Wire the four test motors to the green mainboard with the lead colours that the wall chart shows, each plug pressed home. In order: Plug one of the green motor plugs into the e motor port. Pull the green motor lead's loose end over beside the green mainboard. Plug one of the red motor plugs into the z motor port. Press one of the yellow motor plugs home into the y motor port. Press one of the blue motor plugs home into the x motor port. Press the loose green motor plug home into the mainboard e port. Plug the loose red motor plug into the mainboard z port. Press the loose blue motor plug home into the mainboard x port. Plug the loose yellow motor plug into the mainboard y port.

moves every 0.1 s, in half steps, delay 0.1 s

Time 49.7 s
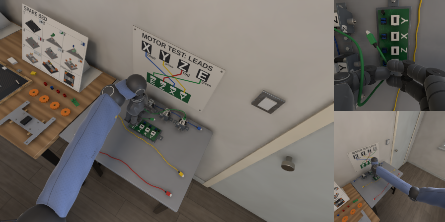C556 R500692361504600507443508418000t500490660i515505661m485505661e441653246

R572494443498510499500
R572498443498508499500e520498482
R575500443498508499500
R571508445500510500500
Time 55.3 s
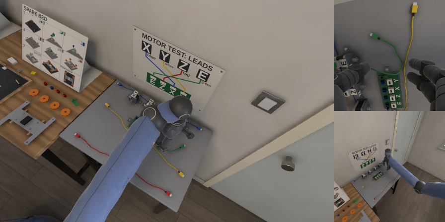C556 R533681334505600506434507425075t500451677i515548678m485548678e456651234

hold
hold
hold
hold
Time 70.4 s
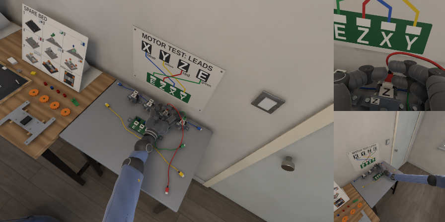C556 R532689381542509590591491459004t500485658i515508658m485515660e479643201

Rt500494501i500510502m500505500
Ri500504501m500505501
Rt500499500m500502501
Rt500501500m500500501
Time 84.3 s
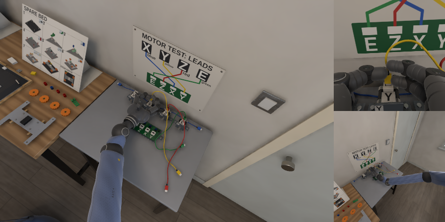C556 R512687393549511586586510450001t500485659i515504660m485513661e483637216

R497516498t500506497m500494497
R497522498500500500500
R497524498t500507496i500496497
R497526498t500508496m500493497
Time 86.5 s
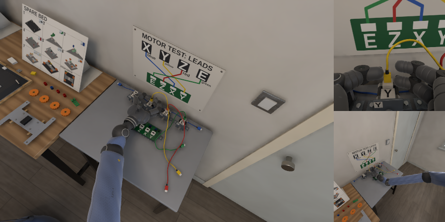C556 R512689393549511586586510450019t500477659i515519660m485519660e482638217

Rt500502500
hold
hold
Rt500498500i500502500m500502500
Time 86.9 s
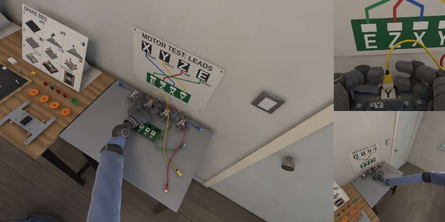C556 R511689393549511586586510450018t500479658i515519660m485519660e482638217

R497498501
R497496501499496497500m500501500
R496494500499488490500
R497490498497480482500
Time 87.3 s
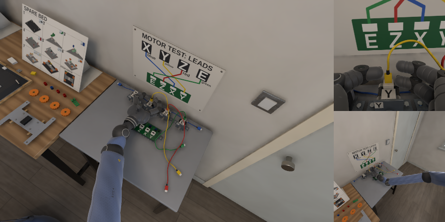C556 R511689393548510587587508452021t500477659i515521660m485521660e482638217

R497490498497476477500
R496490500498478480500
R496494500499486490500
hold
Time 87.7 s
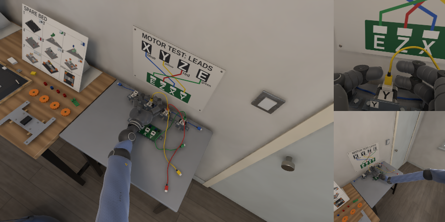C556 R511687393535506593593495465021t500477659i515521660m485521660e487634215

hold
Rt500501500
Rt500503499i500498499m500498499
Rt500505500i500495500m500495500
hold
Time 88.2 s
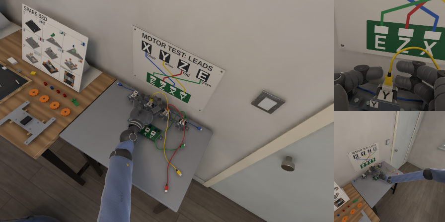C556 R510688393534506594594495466019t500479658i515520660m485520660e488633214

Rt500503501i500496501m500496501
Rt500503500i500495500m500495500
Rt500503500i500495500m500495500
Rt500504500i500495500m500499500
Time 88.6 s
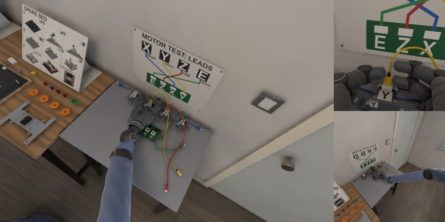C556 R510688393534506594594495466010t500483659i515515660m485515660e488633214

Rt500504500i500495500
Rt500504500i500495500
Rt500504500i500495500
Rt500504500i500494500
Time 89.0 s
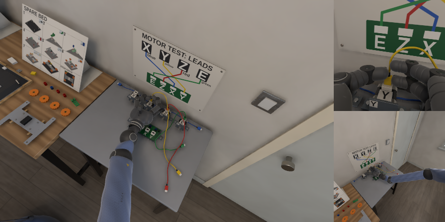C556 R510688393534506594594495466002t500488659i515509660m485515661e488633214

Rt500499499i500494499
Rt500502498i500497498m500497499
Rt500504497i500497497m500495498
Rt500504498
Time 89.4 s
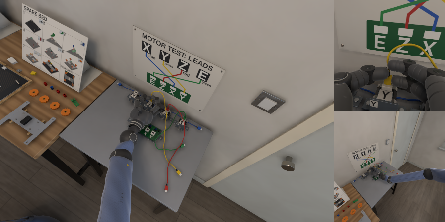C556 R510688393534506594594495466000t500488659i515506661m485514661e488633214

hold
hold
hold
R497498501
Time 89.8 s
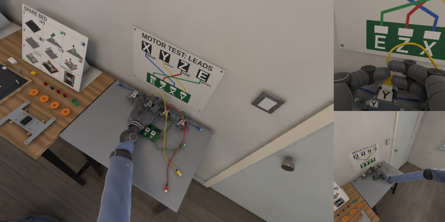C556 R510688393534506594594495466000t500489658i515506660m485514660e488633214

R497502501
R497508501
R497512501
R498516499e495504511
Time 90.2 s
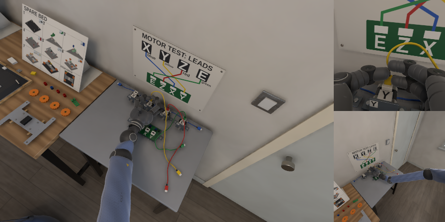C556 R510688393534506594594495466000t500489658i515506660m485514660e487633215

R498522499t500504498i500497498
R498526499498500499500m500495498
R498530499t500505498i500496498
R500534500m500494497
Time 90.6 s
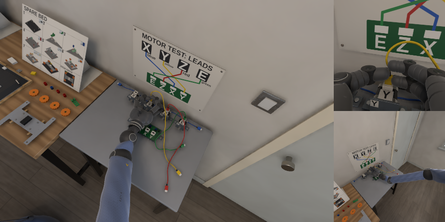C556 R510688393534505594594496466000t500489657i515506660m485515660e487633216

Rt500505498i500496498
Rt500506498m500493497
R501534498
Ri500495497m500492497
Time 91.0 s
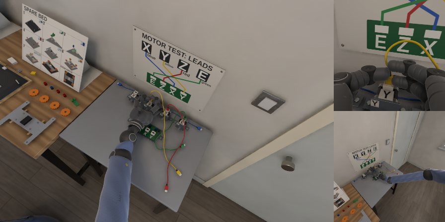C556 R510688393534505594594496466000t500490657i515506660m485515660e487633216

R501532498
R501518498t500507497i500494497m500491496
R501504498
R500502500t500503498i500499498m500495497
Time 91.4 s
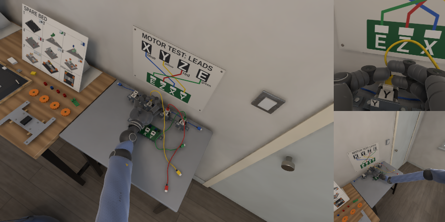C556 R510688393534506594594496466000t500489657i515505659m485514660e488633215

Rt500496501i500508500m500500499
Rt500491502i500513501m500504500
Rt500490502i500513501m500505500
Rt500491503i500508501
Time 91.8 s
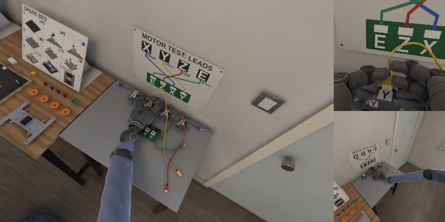C556 R511688393534506594594495466004t500487657i515512659m485515660e488633214

Rt500494502i500503500
R497494498t500499500
hold
Rt500502500
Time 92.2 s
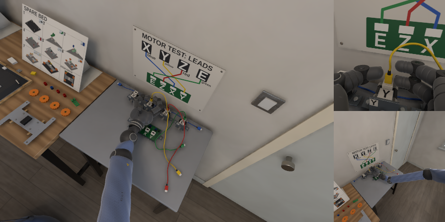C556 R510689393534506594594495466019t500478659i515519660m485519660e488633215

Rt500501500
hold
hold
R490494482e506496490
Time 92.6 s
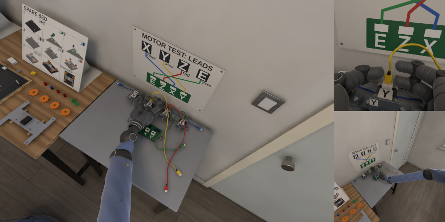C556 R510689393534506594594495466017t500479659i515519660m485519660e488633215

R482488464502502501500e511496471
R472480450503510511500e504506458
R460470450505520526500t500496500i500504500m500504500e488520458
R445464467506532544500t500487501i500513500m500513500e468534476
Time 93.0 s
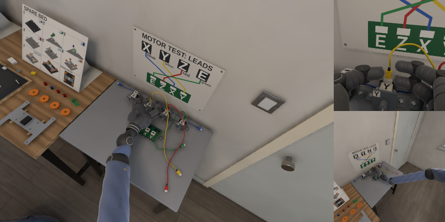C556 R507686385538507592592501461018t500479659i515519660m485519660e489634206

R435462488506540555500t500483505i500520509m500520509e447548505
R427466512502544562500t500481514i500519516m500519516e433554534
R429470525498544564500t500475516i500524515m500524515e424552555
R430474534494544567500t500472511i500525508m500525508e419548572
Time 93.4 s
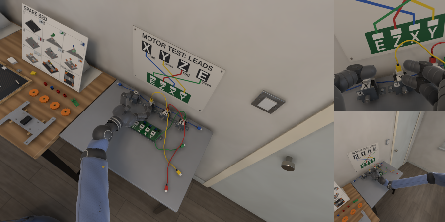C556 R494680383556525579571535439061t500458669i515542673m485542673e477644210

R431482536490542566500t500472504i500524502m500524502e411544584
R432486538485538563500t500473501i500526501m500526501e401538594
R437490539482536560500t500474500i500526501m500526501
R440496541477536556500i500517501m500517501
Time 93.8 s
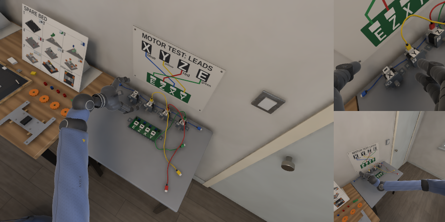C556 R481678390556558559529553420131t500421677i515575679m485575678e456652228

R441500543476534555500i500511499m500511499
R440504545471536555500t500498499
R437510546467536557500
R440514545464536555500m500501500
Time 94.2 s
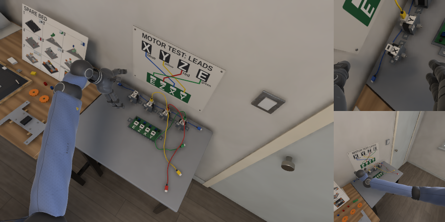C556 R468680399538587532487540409152t500409677i515590678m485590678e433649256

R442524542463534553500t500499500e425412661
R452528536465530546500e442398649
R462530531470524538500e456394630
R475528518477516526500e470408599
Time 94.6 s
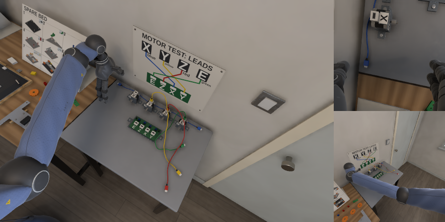C556 R457687406507600502457505410152t500408676i515591678m485591678e420631285

R484526507487508513500e477434565
R493518500495504504500e484462537
R497506498
R498498499
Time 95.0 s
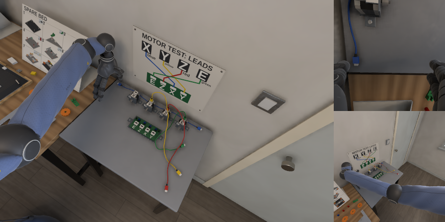C556 R454692408496600494452493413152t500408677i515591678m485591678e417623293

hold
hold
hold
R499496497
R500496496
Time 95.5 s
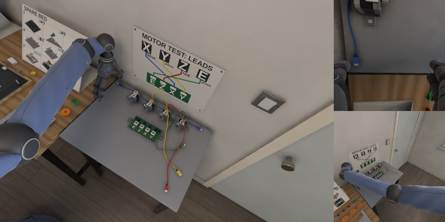C556 R454693408497600494452493413152t500408677i515591678m485591678e417623293

hold
hold
hold
R502506501
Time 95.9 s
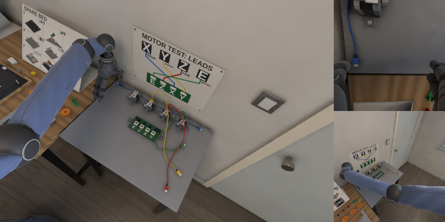C556 R454693408497600494452493413152t500408677i515591678m485591678e417623293

R505516503
R505522503
R505522503502500501500
R500520500
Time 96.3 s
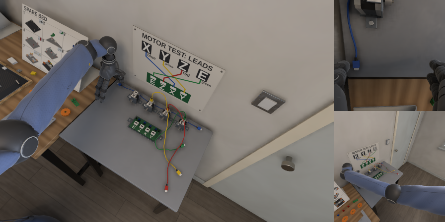C556 R456698409496600494452493413152t500408677i515591678m485591678e416621295

R498514499
R497510498
R499504497
R496500491
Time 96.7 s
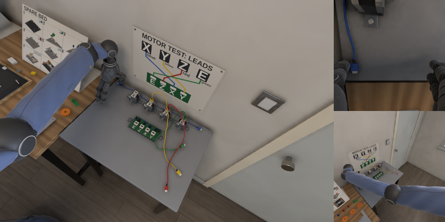C556 R456701409496600494452493413152t500408677i515591678m485591678e415621295

R493496484
R490496475
R488498467
R487496464
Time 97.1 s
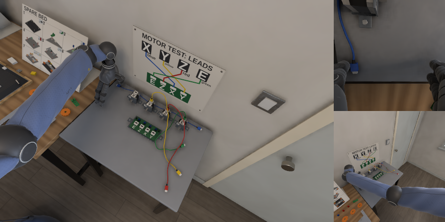C556 R454701405497600495452494413152t500408677i515591678m485591678e415627290

R487496464
R486496466
R484498465
R484498465
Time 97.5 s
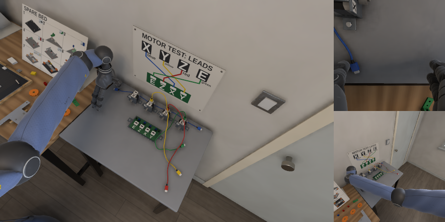C556 R452700398497600495452494413152t500408677i515591678m485591678e416633284

R488496467
R493492481
R499486497
R503478507
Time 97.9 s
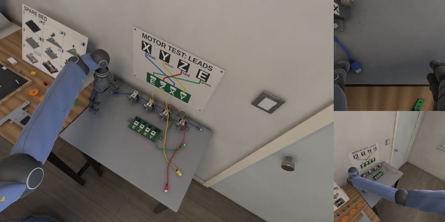C556 R450700393497600495452494413152t500408677i515591678m485591678e419638278

R501474505
R501478503
R501488503500498500500
R501492505500492500500
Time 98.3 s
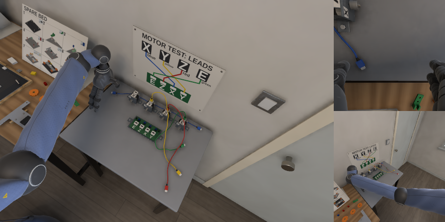C556 R451696395497600494452493413152t500408677i515591678m485591678e421637279

R504492509500488500500t500504500i500495500m500495500
R508492514503484499500t500512500i500487500m500488500
R512490519503482499500t500512500i500488500m500488500
R513490522503480499500t500510500i500489500m500489500
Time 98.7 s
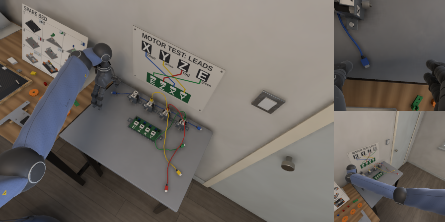C556 R453695397497600495460494408142t500417677i515581678m485581678e420635281

R513492524504476498500t500507500i500489500m500489500
R513496524505474499500t500506500i500489500m500489500
R515500525505474499500t500506500i500489500m500489500
R517502527505474499500t500507500i500489500m500489500
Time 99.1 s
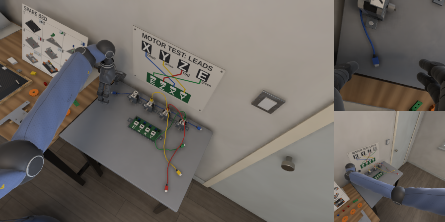C556 R457695404498600497479496402116t500427677i515566678m485566678e418631286

R515506525504476498500t500507500i500488500m500489500
R511508523504478498500t500508500i500488500m500489500
R511510521504478498500t500509500i500488500m500489500
R511508516504482498500t500509499i500488494m500488496
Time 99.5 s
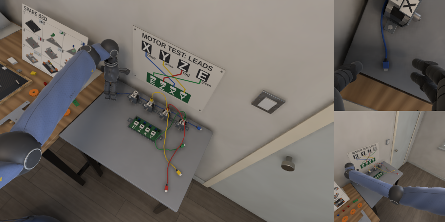C556 R460697409499600498495498400095t500436677i515553678m485554678e418628289

R509506512503486499500t500509499i500488489m500488491
R505504508503490499500t500509499i500487483m500487484
R501500505503494499500t500510500i500489488m500488486
Rt500512492i500490494m500489492
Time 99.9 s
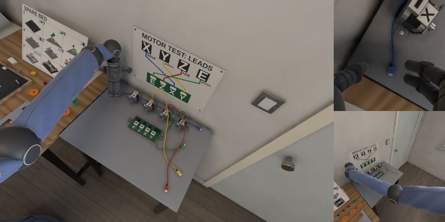C556 R461699412499600499505499400066t500447676i515535664m485536665e417625291

Rt500512487i500492498m500491497
Rt500512484
Rt500511490
Rt500509495
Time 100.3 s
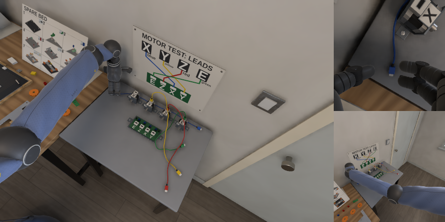C556 R461699412500600500505500400038t500466660i515526660m485526660e417625291

Rt500506499
Rt500498503i500499500m500499500
Rt500502500i500500501
Rt500503499i500500501
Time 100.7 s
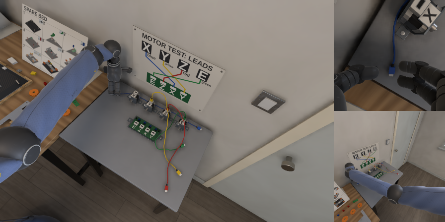C556 R462699412500600500505500400034t500469660i515525660m485526660e417625291

Ri500501500
Ri500500499
hold
hold
hold
R497496498
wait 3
R499506495500504500500
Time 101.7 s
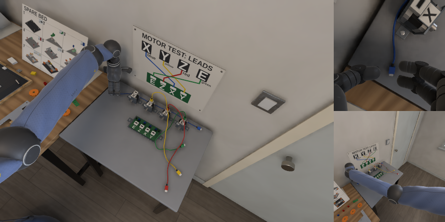C556 R461699412500600500505500400030t500473659i515526660m485525660e417625291

R501516491500508500500t500505498i500496499m500496499
R502520489501510498500t500503500i500497500m500497500
R501520491499508497500t500504499i500497499m500496499e501496503
R499524495t500509496i500492497m500492497
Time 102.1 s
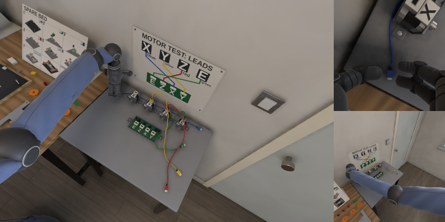C556 R462704410500600500499500400024t500476658i515523659m485522660e417626291

R498526496500502500500t500501500i500499500m500499500
R497518498t500504499i500496499m500496499
R497510498t500496503i500503502m500503502
hold
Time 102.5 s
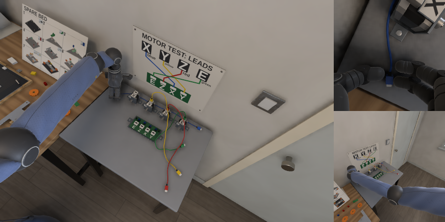C556 R462708410500600500498500400016t500480657i515519658m485518659e416626291

hold
R499498497m500502501
Rt500498501i500501501
Ri500501501m500502500
R497498498t500498501
R494498499i500501501
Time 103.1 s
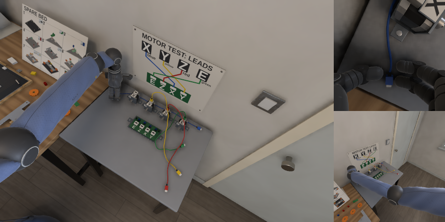C556 R462708410500600500498500400022t500477658i515521660m485522660e416626291

hold
Rt500504501i500497501m500496500
Rt500505500i500495500
Rm500495500
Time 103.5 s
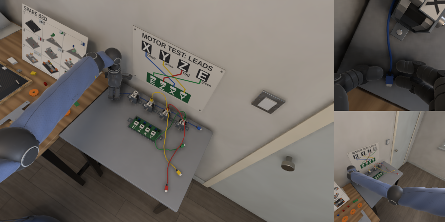C556 R462708410500600500498500400017t500480659i515519660m485519660e416626291

Rt500503500i500495500m500495500
Rt500503500i500495500m500495500
Ri500495500m500495500
Rt500500501i500495500m500499500
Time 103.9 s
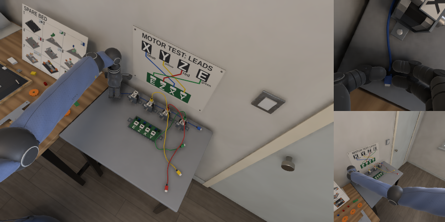C556 R462708410500600500498500400008t500483658i515513660m485514660e416626291

Rt500498500i500495500m500501500
Ri500495500
Ri500495500
Ri500495500
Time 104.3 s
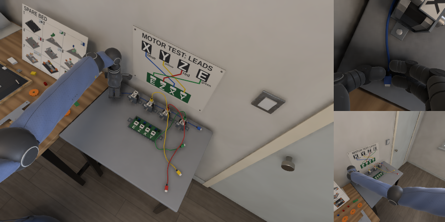C556 R462708410500600500498500400007t500482658i515508660m485515660e416626291

Ri500495500
Rt500502500i500501500m500499500
Rt500504499i500500499m500497499
Rt500506498i500499498m500495498
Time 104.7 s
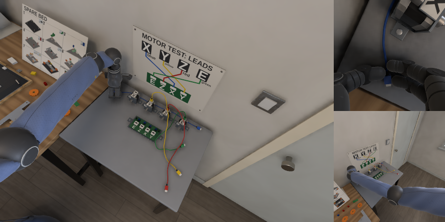C556 R462708410500600500498500400005t500483658i515505659m485515660e416626291

hold
Ri500498499
Rt500502499i500499500m500498499
Rt500501500m500498500
hold
